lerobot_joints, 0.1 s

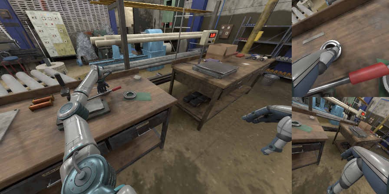R joints 134 51 81 108 90 80 -163, 472 -51 241, -9 21 -97, 90 43 0, 93, tips 15 -10 122, 21 103 119, 4 105 123, -13 105 119, -28 101 98. L joints 95 88 101 46 43 104 -163, 379 761 41, 17 -41 -89, -4 -91 41, 26, tips 56 -104 74, 27 -141 92, 4 -149 97, -19 -141 93, -40 -120 81. Torso joints 668. Camera 112 61 500, 57 57 -59, 70 -71 0
{"right_j1.pos": 133.9, "right_j2.pos": 51.1, "right_j3.pos": 81.1, "right_j4.pos": 108.4, "right_j5.pos": 89.7, "right_j6.pos": 80.3, "right_j7.pos": -163.3, "right_grip.pos": 100, "right_thumb_x.pos": 14.8, "right_thumb_y.pos": -9.7, "right_thumb_z.pos": 122.0, "right_index_x.pos": 21.3, "right_index_y.pos": 103.4, "right_index_z.pos": 119.1, "right_middle_x.pos": 3.9, "right_middle_y.pos": 105.1, "right_middle_z.pos": 122.9, "right_ring_x.pos": -12.5, "right_ring_y.pos": 105.4, "right_ring_z.pos": 119.5, "right_little_x.pos": -28.4, "right_little_y.pos": 101.5, "right_little_z.pos": 98.4, "left_j1.pos": 95.2, "left_j2.pos": 88.5, "left_j3.pos": 101.0, "left_j4.pos": 46.3, "left_j5.pos": 43.4, "left_j6.pos": 104.3, "left_j7.pos": -163.2, "left_grip.pos": 28, "left_thumb_x.pos": 55.6, "left_thumb_y.pos": -103.9, "left_thumb_z.pos": 74.1, "left_index_x.pos": 27.0, "left_index_y.pos": -140.6, "left_index_z.pos": 91.9, "left_middle_x.pos": 4.0, "left_middle_y.pos": -149.3, "left_middle_z.pos": 96.8, "left_ring_x.pos": -18.6, "left_ring_y.pos": -141.3, "left_ring_z.pos": 92.9, "left_little_x.pos": -39.7, "left_little_y.pos": -120.1, "left_little_z.pos": 81.4, "t1.pos": 668.0}

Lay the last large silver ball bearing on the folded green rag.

{"right_j1.pos": 133.9, "right_j2.pos": 51.1, "right_j3.pos": 81.1, "right_j4.pos": 108.4, "right_j5.pos": 89.7, "right_j6.pos": 80.3, "right_j7.pos": -163.4, "right_grip.pos": 100, "right_thumb_x.pos": 14.8, "right_thumb_y.pos": -9.7, "right_thumb_z.pos": 122.0, "right_index_x.pos": 21.3, "right_index_y.pos": 103.4, "right_index_z.pos": 119.1, "right_middle_x.pos": 3.9, "right_middle_y.pos": 105.1, "right_middle_z.pos": 122.9, "right_ring_x.pos": -12.6, "right_ring_y.pos": 105.3, "right_ring_z.pos": 119.5, "right_little_x.pos": -28.4, "right_little_y.pos": 101.5, "right_little_z.pos": 98.4, "left_j1.pos": 95.4, "left_j2.pos": 88.8, "left_j3.pos": 101.1, "left_j4.pos": 46.7, "left_j5.pos": 43.2, "left_j6.pos": 104.9, "left_j7.pos": -163.3, "left_grip.pos": 28, "left_thumb_x.pos": 55.7, "left_thumb_y.pos": -103.8, "left_thumb_z.pos": 74.1, "left_index_x.pos": 27.1, "left_index_y.pos": -141.1, "left_index_z.pos": 91.6, "left_middle_x.pos": 3.9, "left_middle_y.pos": -149.4, "left_middle_z.pos": 96.7, "left_ring_x.pos": -18.8, "left_ring_y.pos": -141.0, "left_ring_z.pos": 93.3, "left_little_x.pos": -39.6, "left_little_y.pos": -120.1, "left_little_z.pos": 81.3, "t1.pos": 668.0}
